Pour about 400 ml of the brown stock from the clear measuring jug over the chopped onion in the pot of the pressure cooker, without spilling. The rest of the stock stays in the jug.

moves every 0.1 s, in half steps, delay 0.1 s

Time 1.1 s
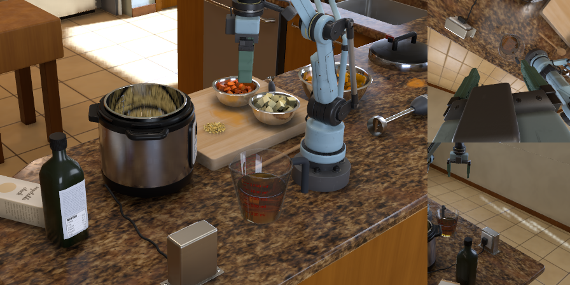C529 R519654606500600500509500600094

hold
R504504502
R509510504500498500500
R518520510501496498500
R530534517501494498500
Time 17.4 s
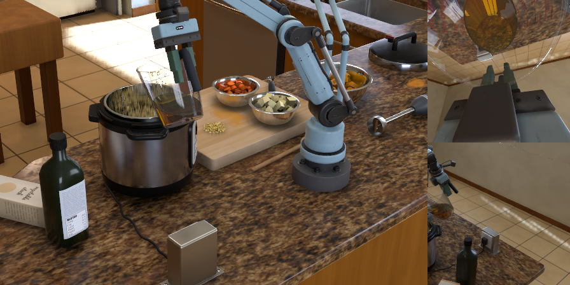C529 R487665620522590463586500551023

hold
hold
hold
hold
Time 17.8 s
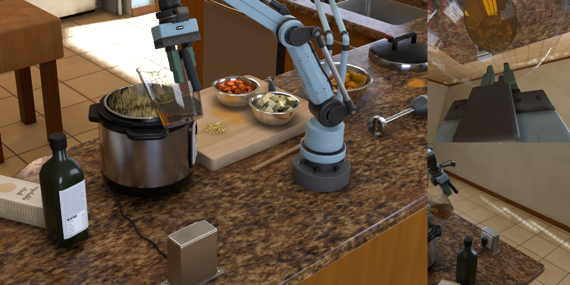C529 R487665620522590463586500551023

hold
hold
hold
hold
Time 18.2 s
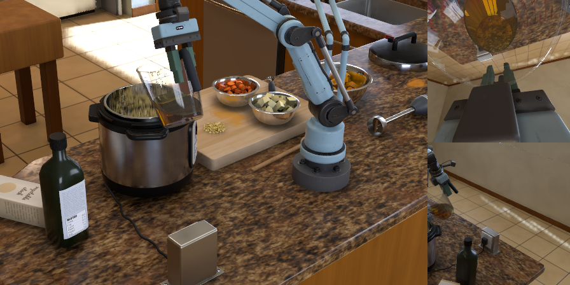C529 R487665620522590463586500551023

hold
hold
hold
hold
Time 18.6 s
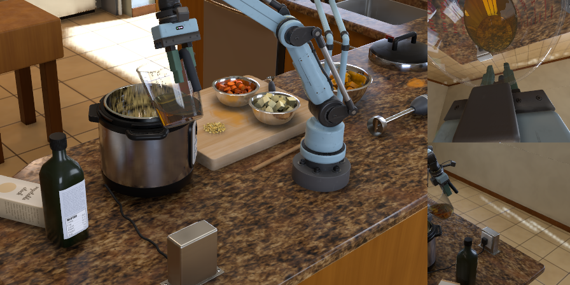C529 R487665620522590463586500551023

hold
hold
hold
hold
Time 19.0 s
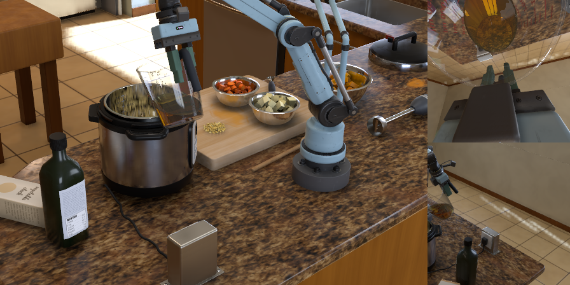C529 R487665620522590463586500551023

hold
hold
hold
hold
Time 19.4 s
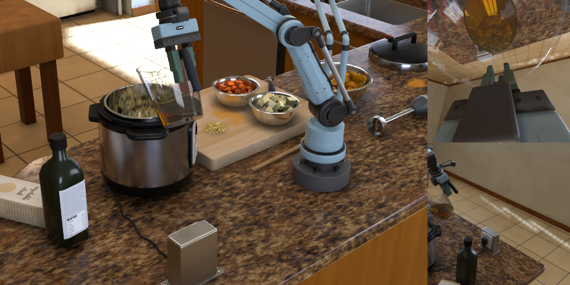C529 R487665620522590463586500551023

hold
hold
hold
hold
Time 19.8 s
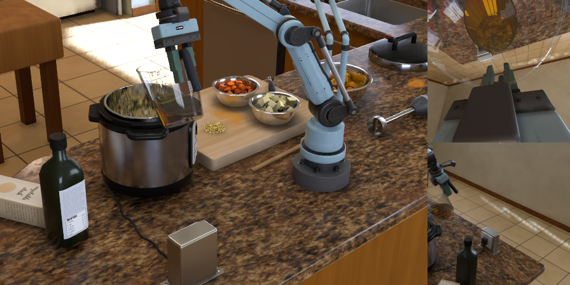C529 R487665620522590463586500551023

hold
hold
hold
hold
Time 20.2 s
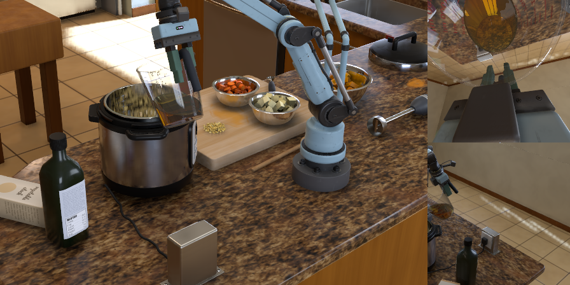C529 R487665620522590463586500551023

hold
hold
hold
hold
